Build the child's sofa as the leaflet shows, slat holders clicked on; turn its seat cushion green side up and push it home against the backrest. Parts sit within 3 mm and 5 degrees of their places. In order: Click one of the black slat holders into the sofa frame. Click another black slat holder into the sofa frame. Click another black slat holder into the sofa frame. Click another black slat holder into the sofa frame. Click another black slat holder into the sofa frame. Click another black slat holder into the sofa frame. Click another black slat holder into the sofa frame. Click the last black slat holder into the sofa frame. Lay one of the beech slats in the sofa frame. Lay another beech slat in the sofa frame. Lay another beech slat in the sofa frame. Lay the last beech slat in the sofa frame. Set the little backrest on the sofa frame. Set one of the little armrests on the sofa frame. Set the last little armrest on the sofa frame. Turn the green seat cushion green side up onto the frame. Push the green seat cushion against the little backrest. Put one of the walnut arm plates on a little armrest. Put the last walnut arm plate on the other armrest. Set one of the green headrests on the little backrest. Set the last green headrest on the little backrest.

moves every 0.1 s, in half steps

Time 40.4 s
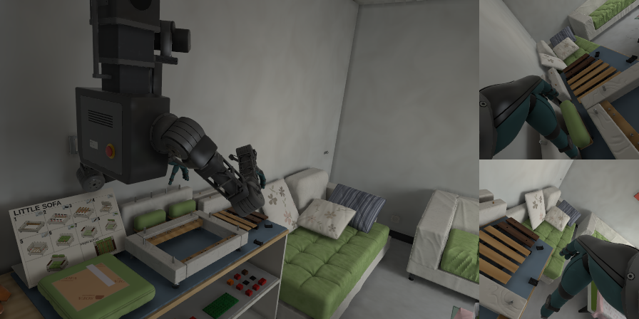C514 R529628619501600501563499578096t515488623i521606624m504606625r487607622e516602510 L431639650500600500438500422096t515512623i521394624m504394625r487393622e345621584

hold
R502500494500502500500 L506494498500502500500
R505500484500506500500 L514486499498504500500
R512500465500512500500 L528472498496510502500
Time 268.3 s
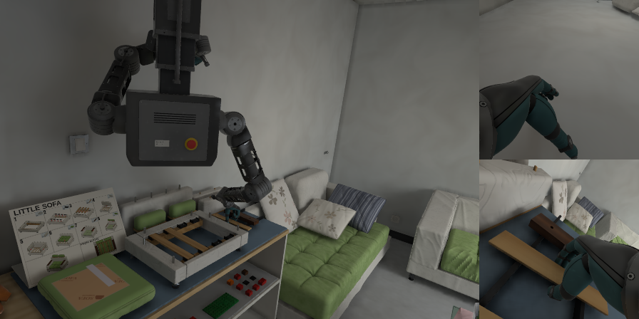C514 R506705683500600500559500581046t515517624i524578625m506578626r490540566e533618589 L433488690432555548460527412096t515512623i521394624m504394625r487393622e379491604

hold
Ri500495500m500494500
Rt500499500i500503500m500494500
Rt500508499i499495499m500496499
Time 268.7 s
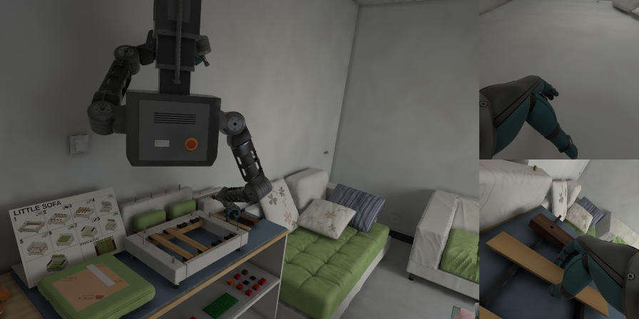C514 R506705683500600500559500581037t515520625i524571626m506572626r490540566e533618589 L433488690432555548460527412096t515512623i521394624m504394625r487393622e379491604

Rt502524494i498486497m500490496r500500498
Rt504539486i498479494m499484493r500500497
Rt504540484i498480493m499482492
Rt504538485i498479493r500500497
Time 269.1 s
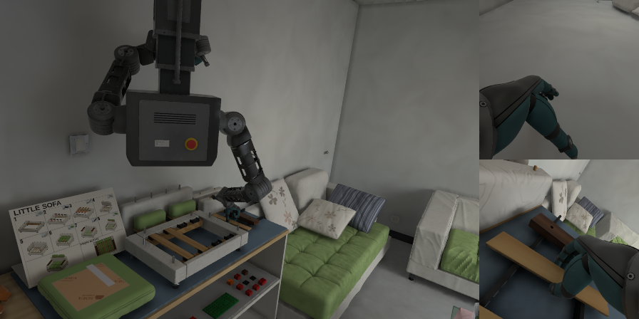C514 R506705683500600500559500581032t515523624i524569625m506570625r490540563e533618589 L433488690432555548460527412096t515512623i521394624m504394625r487393622e379491604

Rt504536487i497480494m499483493r500500497
Rt503532489i498482495m500484494
Rt503528491i498484496m500487495r500500497
Rt502524493i499486496m500489496
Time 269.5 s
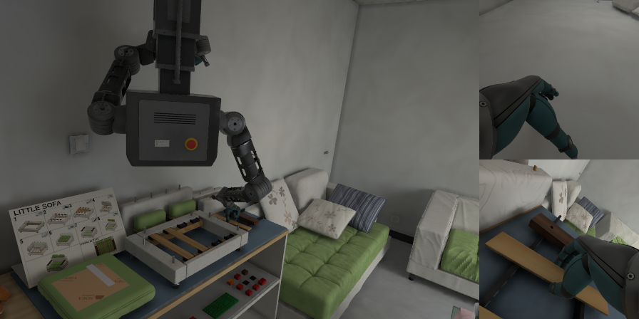C514 R506705683500600500559500581032t515522624i524569625m507570625r490540560e533618589 L433488690432555548460527412096t515512623i521394624m504394625r487393622e379491604

R500498500t502519495i498489497m499491497r500501497
R500488500t502517496i498490498m499492498
R500476498t502516497m499493498r500501498
R495460490t502518496m500492498r500501498e523488489
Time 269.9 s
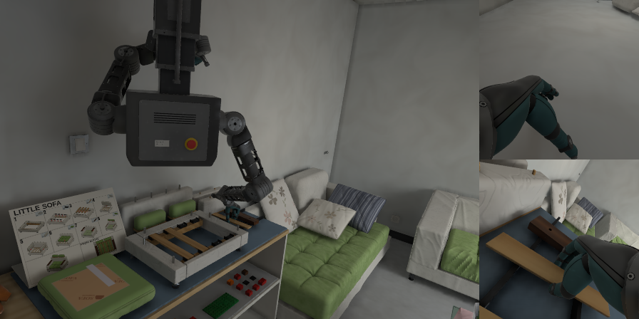C514 R506702682500600500559500581033t515521624i523569626m506570625r490541557e533618589 L433488690432555548460527412096t515512623i521394624m504394625r487393622e379491604

R490446475t502521495i499488497m500491497r500501499e529486480
R481432457502500498500r500501499e530484466
R472426440r500502499e529484454
R465426425504502498500e524486447
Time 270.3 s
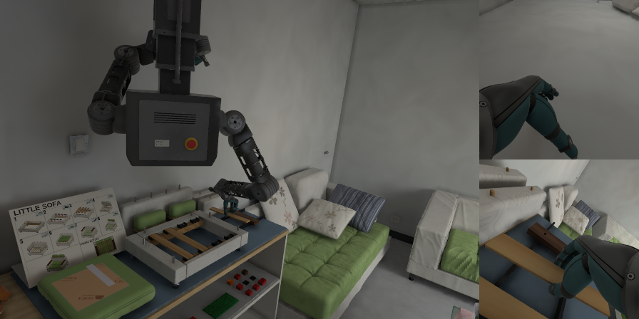C514 R503690675501600501559498581033t515521624i524569626m506569625r490542556e539615583 L433488690432555548460527413096t515512623i521394624m504394625r487393622e379491604

R461432417e520488445
R458438409502502496500e512488445
R454444405502502496500e506488446
R452452403504502496500
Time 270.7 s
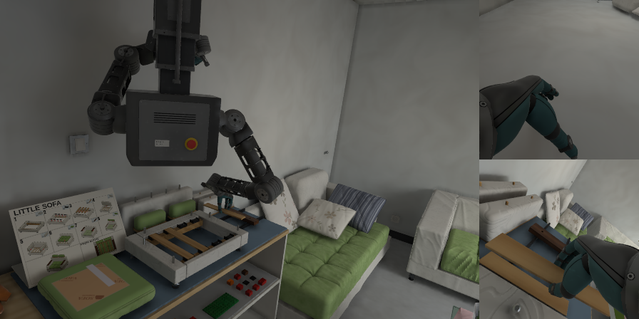C514 R493676655503600504560495580033t515521624i524569626m506569625r490544555e543612571 L433488690432555548460527413096t515512623i521394624m504394625r487393622e379491604

R451464398504502496500
R449476396
R449486394502500496500e486494447
R449496392504502496500e483494449
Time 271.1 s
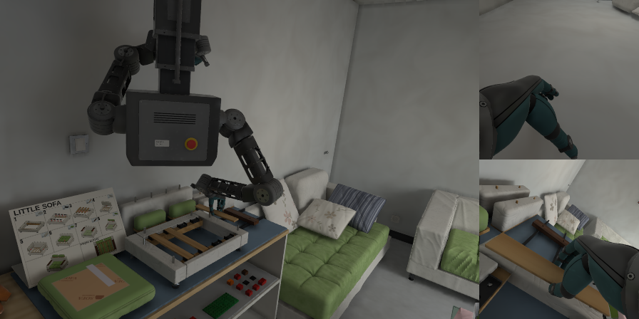C514 R484671634505600507561491579033t515521624i524569626m506569625r490544555e541611560 L433488690432555548460527412096t515512623i521394624m504394625r487393622e379491604

R449506392504502496500
R447512392504502496500
R451516396
R458518409502500498500
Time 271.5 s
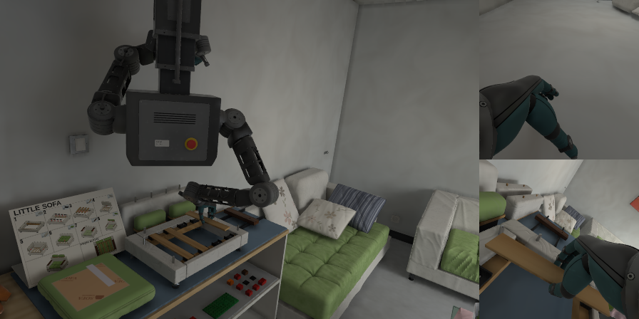C514 R474674612507599510561488578033t515521624i524569626m506569625r490544555e536610549 L432488689432555548460527412096t515512623i521394624m504394625r487393622e379491604

R467518428502500498500
R477514452
R486512471e490504493
R495508488500502500500e496504502
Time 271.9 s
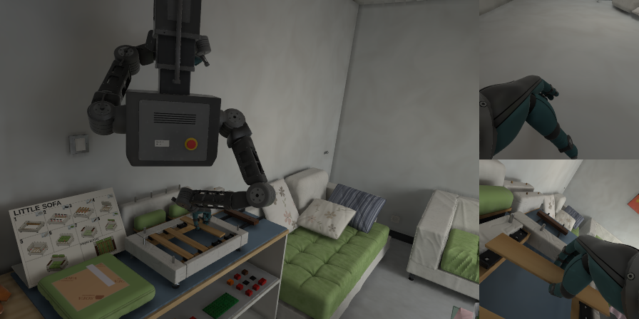C514 R470677603508599511561486578033t515521624i524569626m506569625r490544555e532609544 L432488690432555548460527412096t515512623i521394624m504394625r487393622e379491604

hold
R500500500500500500500
hold
hold
R494506502502502500500
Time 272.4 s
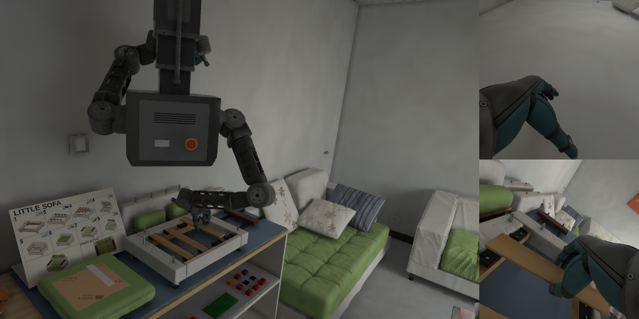C514 R470677603508599511562486578033t515521624i524569626m506569625r490544555e532610545 L433488690432555548460527412096t515512623i521394624m504394625r487393622e379491604

R488516501502502502500
R486524501502502502500
R492526499502502502500
R496522500
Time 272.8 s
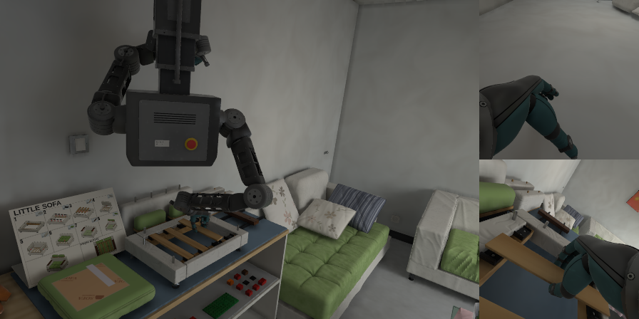C514 R467681603508599512563486576033t515521624i524569626m506569625r490544555e529611545 L433488690432555548460527412096t515512623i521394624m504394625r487393622e379491604

R498518500
R498514498
R496512496498500502500
R498510496494500506500
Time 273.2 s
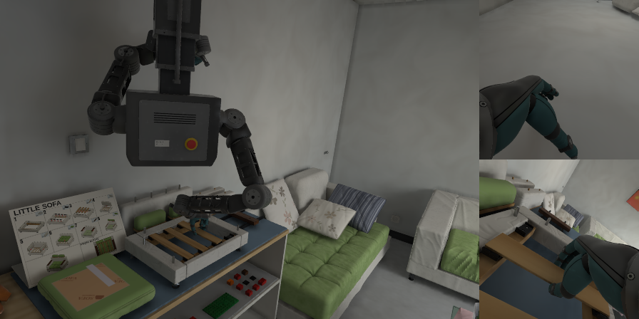C514 R467684603507599512563486576033t515521624i524569626m506569625r490544555e528612545 L433488690432555548460527412096t515512623i521394624m504394625r487393622e379491604

R502508502489500509500
R504508502485500511500t503522495
R502506502485500511500
R502504502489500507500
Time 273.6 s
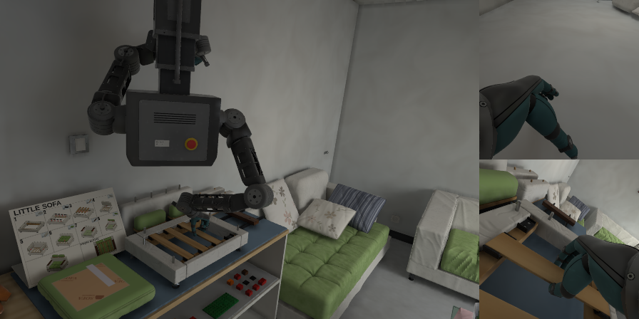C514 R467686603500600504564497577033t515522624i524569626m506570625r490544555e530611545 L433488690432555548460527412096t515512623i521394624m504394625r487393622e379491604

R500502500496500504500
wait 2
Rt502516497i499491498m499493498
Rt501505499i500497499m500498499
Rt500499500i500501500m500501500
Rt500497500i500503500m500503500
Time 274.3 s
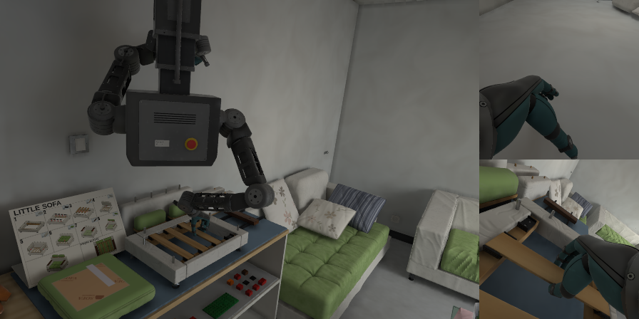C514 R467686603499600502564500577034t515521625i524569626m506570625r490544555e531611545 L433488690432555548460527412096t515512623i521394624m504394625r487393622e379491604

Rt500495500i500505500m500505500
R500500500t500494500i500509500m500507500r500498504
Rt500497500i500506500r500499505
Rm500503500r500499505
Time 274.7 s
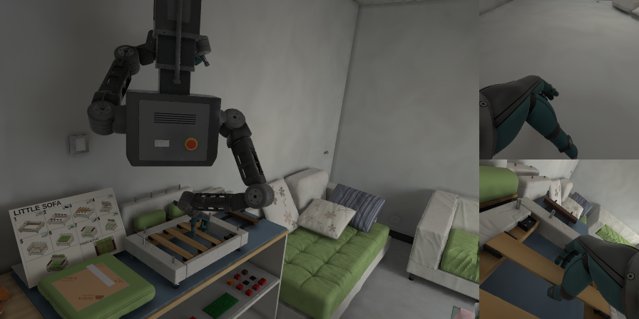C514 R467686603499600502564500577048t515515625i524578626m506577625r490542558e531611545 L433488690432555548460527412096t515512623i521394624m504394625r487393622e379491604

Rt500501500r500499506
Ri500499500m500499500
Rr500499504
Rr500499503
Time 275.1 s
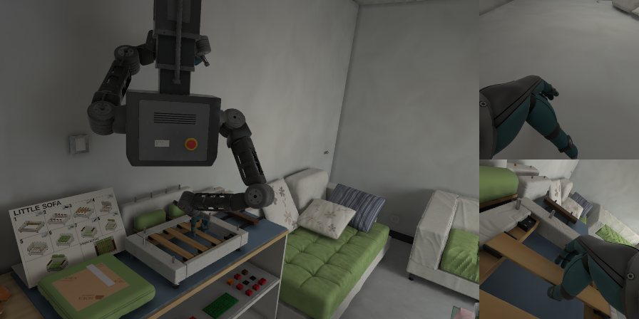C514 R467686603499600502564500577047t515516625i524577626m506577625r490541565e531611545 L433488690432555548460527412096t515512623i521394624m504394625r487393622e379491604

hold
hold
R500490500
R502480502
R505470512
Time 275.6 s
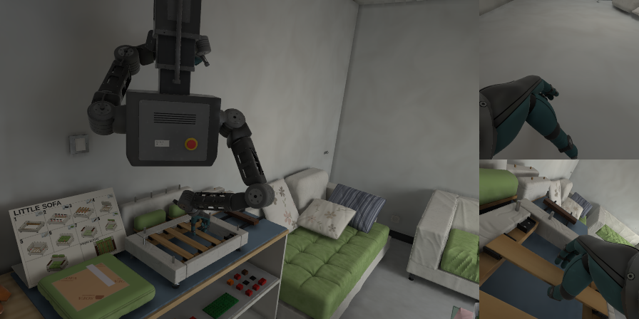C514 R467684603499600502564500577046t515516625i524577626m506577625r490540566e531610545 L433488690432555548460527412096t515512623i521394624m504394625r487393622e379491604

R512464529498500502500
R521462549496500504500e521500521
R530466568496500504500e522504534
R536476589496502504500e519508541
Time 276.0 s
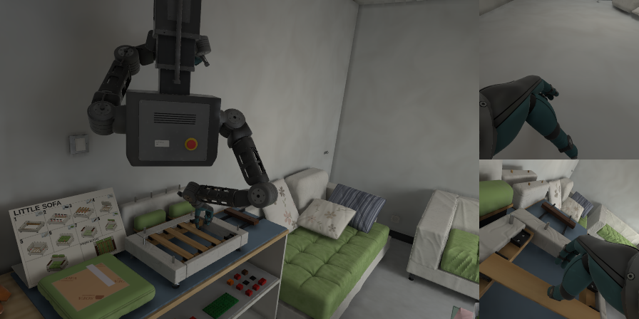C514 R471677612497600499564502577046t515516625i524577626m506577625r490540566e535610549 L433488690432555548460527412096t515512623i521394624m504394625r487393622e379491604

R541484601494502504500e515512547
R543488605494502506500e515512551
R545488605494500506500e512514555
R543490605494500506500e510512557
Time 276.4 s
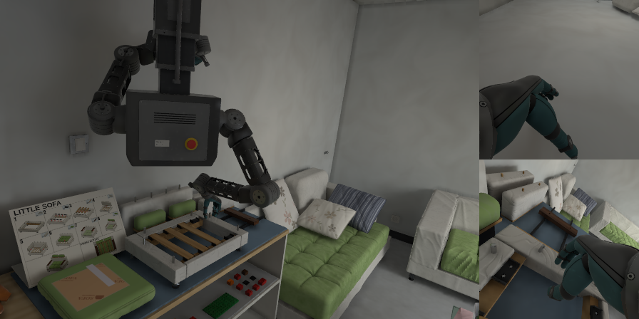C514 R479674632493600495564508576046t515516625i524577626m506577625r490540566e538613559 L433488690432555548460527412096t515512623i521394624m504394625r487393622e379491604

R543494605494500506500e506512559
R541508599494502504500e500512558
R540524591494502504500e496512556
R535546580496502504500e493512550
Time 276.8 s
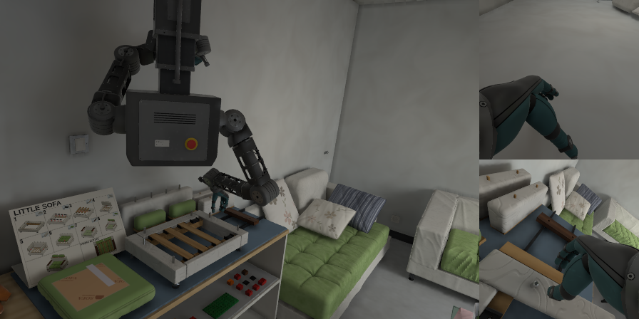C514 R487675652490599490565514575046t515516625i524577626m506577625r490540566e538615570 L433488690432555548460527412096t515512623i521394624m504394625r487393622e379491604

R529562570496500504500
R523568552
R516562537498500502500
R511548521
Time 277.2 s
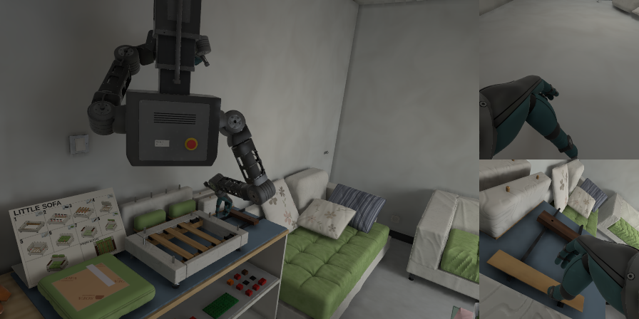C514 R492688664488599487565517574046t515516625i524577626m506577625r490540566e535618578 L433488690432555548460527412096t515512623i521394624m504394625r487393622e379491604

R505532512
hold
R500504500
hold
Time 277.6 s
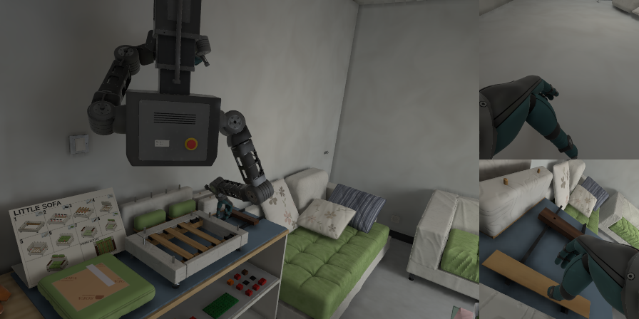C514 R493692665488599487565517574046t515516625i524577626m506577625r490540566e533618579 L433488690432555548460527412096t515512623i521394624m504394625r487393622e379491604

hold
hold
R500508500
R500518500
R500530500500500502500
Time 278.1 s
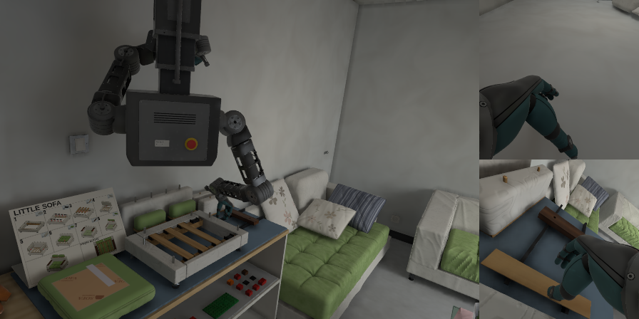C514 R493693665488599488565517574046t515516625i524577626m506577625r490540566e533619579 L433488690432555548460527412096t515512623i521394624m504394625r487393622e379491604

R500536500
R498534498
R494528496
R492522493
